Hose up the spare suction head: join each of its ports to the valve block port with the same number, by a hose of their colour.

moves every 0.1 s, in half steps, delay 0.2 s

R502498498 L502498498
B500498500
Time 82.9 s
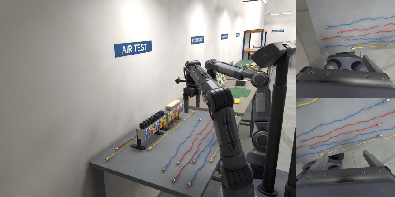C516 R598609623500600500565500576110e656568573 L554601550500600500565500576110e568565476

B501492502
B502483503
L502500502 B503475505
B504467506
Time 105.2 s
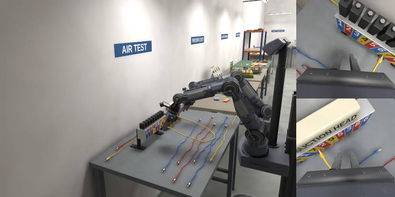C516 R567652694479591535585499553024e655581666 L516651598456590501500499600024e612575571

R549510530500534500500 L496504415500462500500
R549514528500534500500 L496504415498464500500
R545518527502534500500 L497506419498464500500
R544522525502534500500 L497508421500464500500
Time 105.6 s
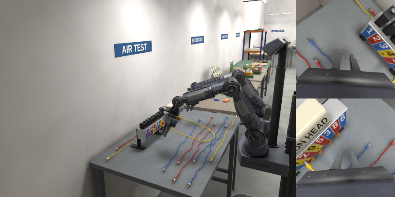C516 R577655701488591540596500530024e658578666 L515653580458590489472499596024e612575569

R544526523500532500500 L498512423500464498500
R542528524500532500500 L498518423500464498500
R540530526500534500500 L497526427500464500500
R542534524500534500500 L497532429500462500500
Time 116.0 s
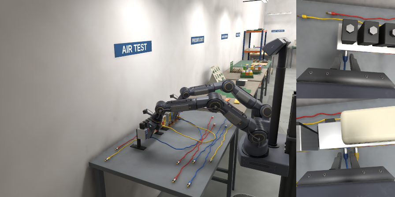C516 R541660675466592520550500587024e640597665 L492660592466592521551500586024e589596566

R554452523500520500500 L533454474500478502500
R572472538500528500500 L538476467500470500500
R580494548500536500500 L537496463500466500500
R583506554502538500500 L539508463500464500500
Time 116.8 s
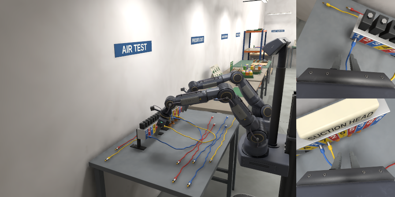C516 R565650687475592531576499565024e656580666 L505651581460591508519500598024e604581563

R585506553502538500500e539478508 L541508463500462500500
R582504550502538500500 L540510465500462500500
R582504550502536500500 L537512463498462502500
R582506550500536500500 L538518465498464500500
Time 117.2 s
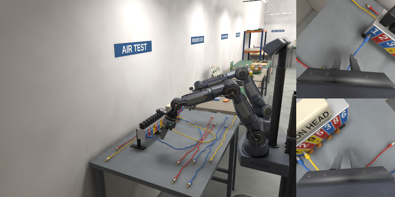C516 R582652698484592537591499541024e666574668 L513653573459591496491500600024e611576563

R582508550500538500500 L536522468500464500500
R580512548502538500500 L534528468500462500500
R577518545502536500500 L533530471500462500500e501498506
R575526543502536500500 L533532472500464500500
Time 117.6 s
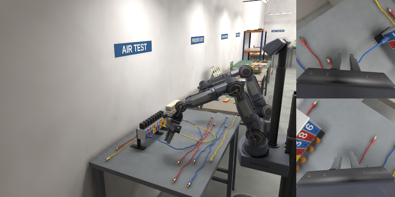C516 R599654709495591540599500514024e673570670 L520658565461591485464500593024e615574565

R572534542500538500500 L533532471498464500500
R570542540500538500500 L533532472498464500500
R568550539502538500500 L533532472500462502500
R565552537502536500500 L533532471500464502500
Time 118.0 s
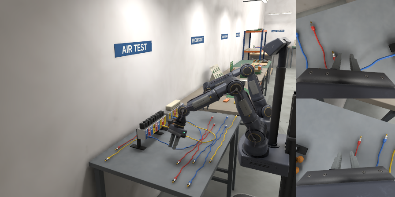C516 R615659719506591541599499486024e677569671 L527665558467591475440500580024e615573567

R560548534500532500500 L531530473500466500500
R548538524500526500500 L524522480500474500500
R534528517502520500500 L517516486500480500500
R519514510 L511508494
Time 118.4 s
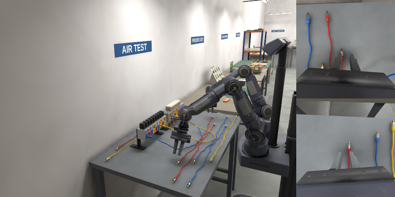C516 R630671728518591538591499458024e673571674 L534673552475591466419500559024e613574570

hold
L502498500
hold
hold
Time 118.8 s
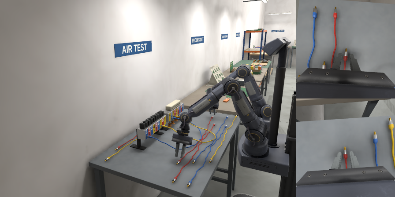C516 R633674730521590538588500452024e672572674 L536675551477591465416500554024e612575571

hold
R502516500500502502500 L502516500
R502534500 L502532502
R500538502 L502536502
R500528502 L504528499
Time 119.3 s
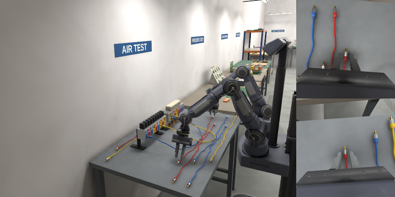C516 R633678729520590538588500452024e669573674 L535678551477591465416500554024e610576572

R502520500498500500500 L504522499
R504516499 L504516499
R502508500500500500500
R502502500 L502502500
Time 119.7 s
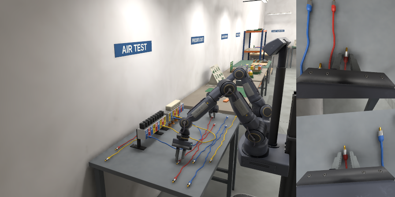C516 R633683730521591537587500452024e667574675 L536683551477591465416500554024e608577574

hold
hold
R502500500500500500476 L502502500500500500476
hold
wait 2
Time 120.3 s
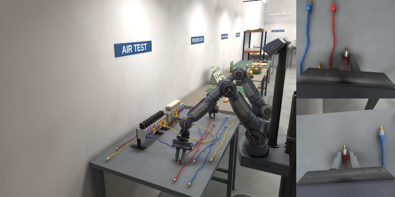C516 R633683729521591537588500452024e666575675 L536683551477591464416500554024e608578574

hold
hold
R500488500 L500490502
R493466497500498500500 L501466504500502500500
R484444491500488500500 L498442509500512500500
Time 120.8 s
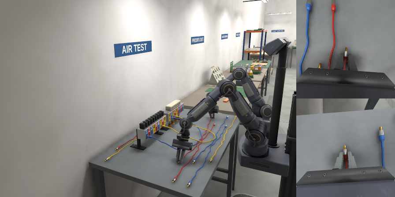C516 R633683729521591537588500452013e666575674 L536683551477591464416500554013e608578574

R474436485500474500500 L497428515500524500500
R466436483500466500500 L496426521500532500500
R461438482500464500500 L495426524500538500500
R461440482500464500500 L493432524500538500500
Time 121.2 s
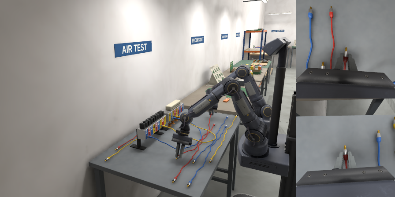C516 R629674728517591539592500460013e672571673 L535673553474591467421500561013e614574570

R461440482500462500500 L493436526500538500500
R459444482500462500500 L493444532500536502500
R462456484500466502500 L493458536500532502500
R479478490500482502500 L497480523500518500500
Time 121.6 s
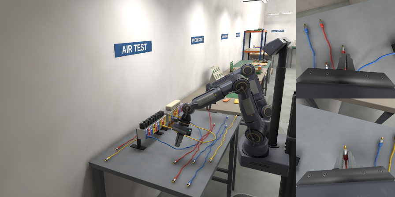C516 R621661724506591542599500487013e680568673 L533659558466591475441500581000e623570563

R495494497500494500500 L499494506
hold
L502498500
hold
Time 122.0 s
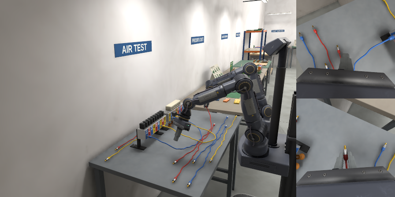C516 R615655721499590543600500503013e683567673 L532653563462591481454500589000e625569561

R500498498500498500500 L502498500500500500524
R488496492500492500500 L502504498500498500500
R475496487500484500500 L503510495500496500500
R459494480500476500500 L502514491500492500500
R447492472500468500500 L502516489500490500500
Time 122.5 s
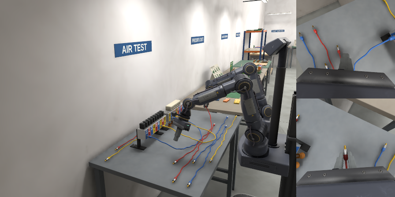C516 R614654721498590543600500505013e682567673 L532654562463591480453500588000e625569561

R440492468500464502500 L501520487500490500500
R438492468500462502500 L501522487500488500500
R438490468500462502500 L501526485500486500500
R440492468498464500500 L501528485500486500500
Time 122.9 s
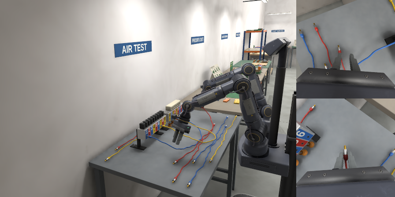C516 R603653715489590541596500527013e679568673 L532658560464591478448500585024e623570562

R440492466498462500500 L501530484500484502500
R440490468500462500500 L501530484500484500500
R440490468500462502500 L503528485500486500500
R440492466500464502500 L501526485500486500500
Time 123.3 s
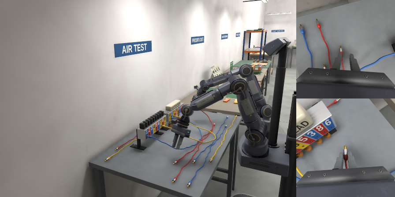C516 R589652708478591536585500553013e675570674 L531664557466591474439500579024e619571565

R440494468500464502500 L503524485500486500500
R441498472500464500500 L501522487498488500500
R444520485500468500500 L502518491498490500500
R449540499500476502500 L501514494500492500500
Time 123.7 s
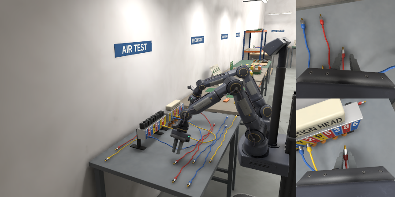C516 R576650701468590529567500574013e669573675 L531670554470591471431500572024e614574568

R461546508498484502500 L501510494
R475538509498490500500 L503506495500496500500
R490520508 L503502497
hold
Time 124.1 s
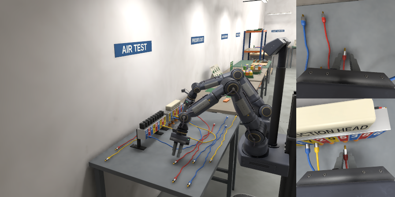C516 R564657700463590522552500585013e660579679 L531674552472591469426500568024e612575570

hold
hold
L502498502
hold
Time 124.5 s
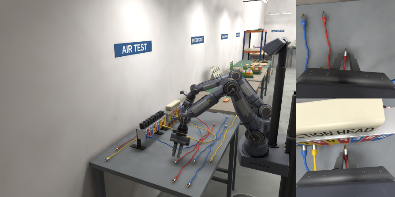C516 R563660701463590521551500586013e658581680 L531674552472591468426500567024e611575570

L504508501
L504526499
L503534497
L504532499
L502524502
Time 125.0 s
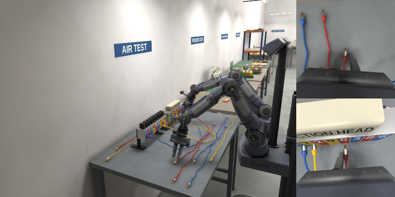C516 R563660701463590521551500586013e658581680 L531677552472591468426500567024e610576571

L502516500
L502510500
hold
hold
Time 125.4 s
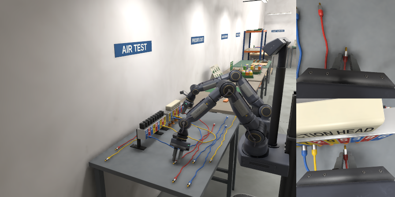C516 R563660701463590521551500586013e658581680 L531683551472591468426501567024e607578572

R502500500
hold
L502502500500500500476
hold
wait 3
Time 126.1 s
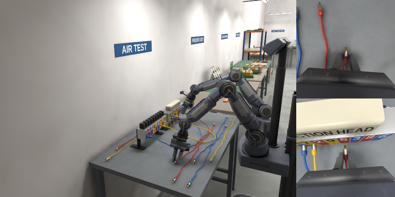C516 R563660701463590521551500586013e658581680 L531683551472591468426500567024e607578572

hold
L504490499
L503468503500502500500
L499442513500510502500
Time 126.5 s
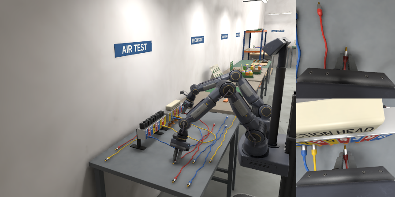C516 R563660701463590521551500586013e658581680 L531683552472591469426500567013e607578573

L498426521500524500500
L498420527500534500500
L496424529500536500500
L495430532500536500500
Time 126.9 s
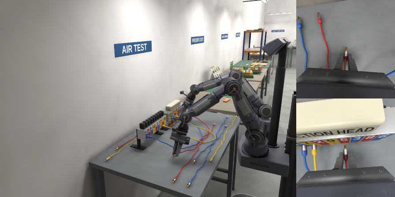C516 R563660701463590521551500586013e658581680 L530671555468591472434500575013e613574569

L493434536500538500500
L493442542500538500500
L494454550500536500500
L492466559500538500500
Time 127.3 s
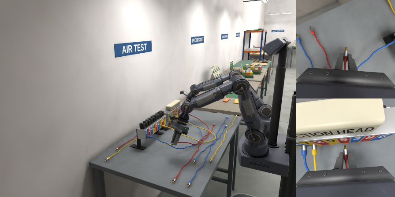C516 R563660701463590521551500586013e658581680 L529657562462591482457500590013e621571562

L490478570500538500500
L489488574500538502500
L491492580500538502500
L490494578500536500500
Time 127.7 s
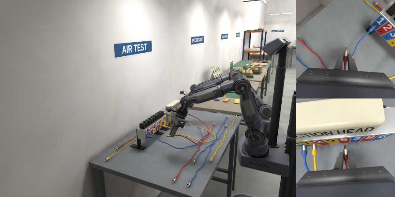C516 R563660701463590521551500586013e658581680 L526650575458591493484500599013e623570561

L491496580500536500500
L491498580500536500500
L491496582502538500500
L490498578502536500500
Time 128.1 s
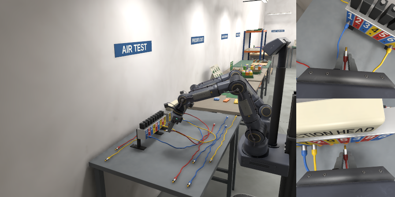C516 R563660701463590521551500586013e658581680 L523650595458591506516501599013e618572565

L490500578500536502500
L485512573500534502500
L476534560500528500500
L470548543500520500500
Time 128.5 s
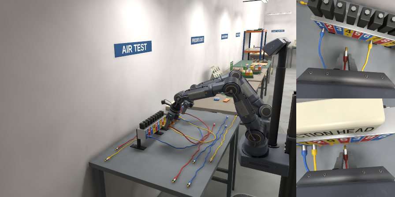C516 R563660701463590521551500586013e658581680 L520650609460590516539500592013e613574567

L475544526500512502500
L486528511
hold
L502500500500500500500
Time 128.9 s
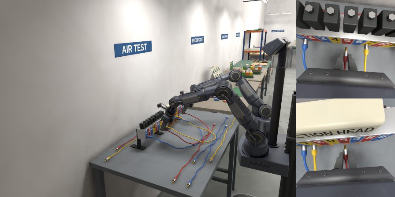C516 R562660701463590521551500586013e658581680 L514660618463590521551500586013e604581572

L502498500
hold
hold
hold
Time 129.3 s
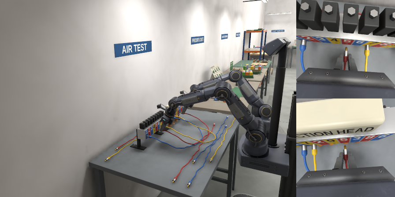C516 R563660701463590521551500586013e658581680 L514660618463590521551500586013e603581573

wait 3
R497498503 L497496503500500498500
R491498506500500498500 L491496506
R490498508 L489498506500500498500
R489498506 L490496508
R490498508500500502500 L490496508
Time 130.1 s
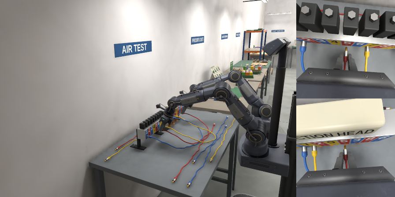C516 R561660701464591521551500586013e657582680 L513660618464591521551500586013e601583573

R490500508 L490498508500500502500
R489500506 L489498506
R491500506
hold
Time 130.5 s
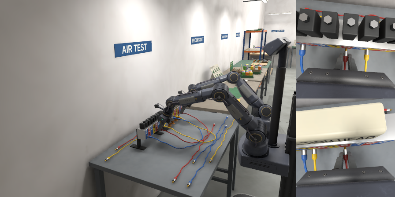C516 R559660702464591521551500586013e655584681 L511660620465591521551500586013e599584575

hold
hold
R487500507488500511500 L490500508513500495500
R482502510473500518500 L482500512528498486500
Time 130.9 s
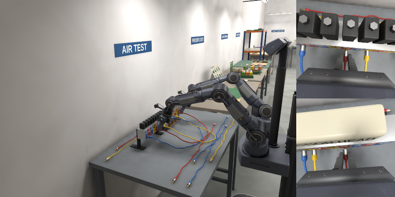C516 R559660703464591521551500586013e654585681 L510660620465591521551500586013e599585575

R478502513468500523500 L481500514535498484500
R476502513474500522500 L477500515530498489500
R474502514498500509500 L477500515509498502500
R475502516522502495500 L475502516483498516500
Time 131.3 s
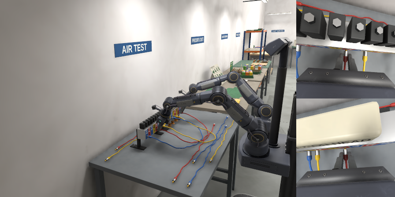C516 R558660703457590506550518585013e657585688 L510660620474590535550482585013e595589571

R475502516532502489500 L474502514472498524500
R475502516534500489500 L476502513471500527500
R475502516534498489500 L478502513471500525500
R475502516530498489500 L478500513476500522500
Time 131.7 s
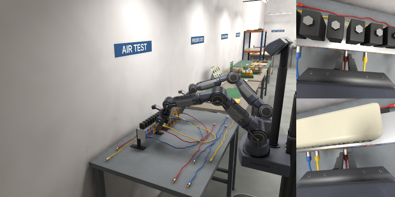C516 R558660703461591513551510586013e654586685 L509660621470591528550490586013e595589574

R477502515509498502500 L478500513498502509500
R476502513485498517500 L478500513522502495500
R476502513472498524500 L479500515532500489500
R476500513474500524500 L479500515530500489500
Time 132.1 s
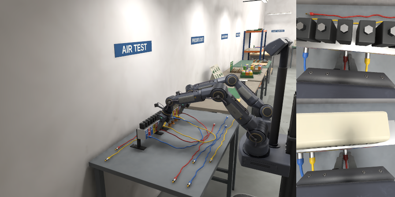C516 R558660704470591528551491586013e649588678 L509660621462591513550508586013e598586581

R476502513496502511500 L477500515511500504500
R478500513518500498500 L478500513487500517500
R489500506520500496500 L489498506485500516500
R500498500508500500500 L500496500495500507500
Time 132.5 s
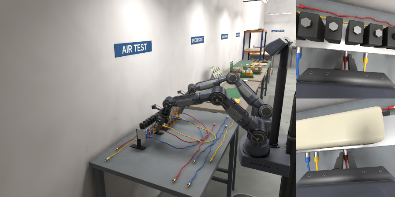C516 R557660704462591513550508586013e653587685 L509660621470591527550491586013e595589575

R505498497502500502500 L505496497498500502500
R507498496500500500500 L507496496
hold
hold
